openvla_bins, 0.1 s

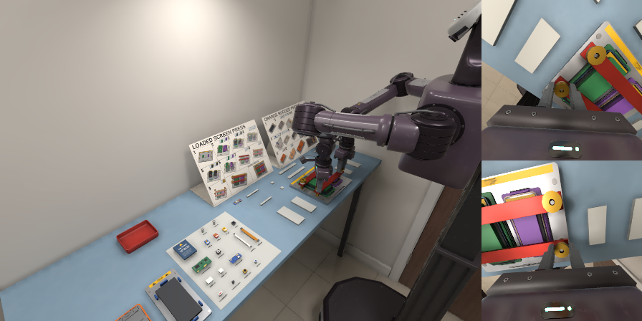R 513 42 1309, 1 86 51, 76 -34 56, 27. L 358 123 1175, 1 86 51, 15 -51 85, 29. Base. Camera 774, -1 -86 -51

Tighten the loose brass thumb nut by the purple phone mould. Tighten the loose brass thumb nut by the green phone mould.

128 128 128 129 164 148 42 128 128 128 128 163 149 41 128 128 128
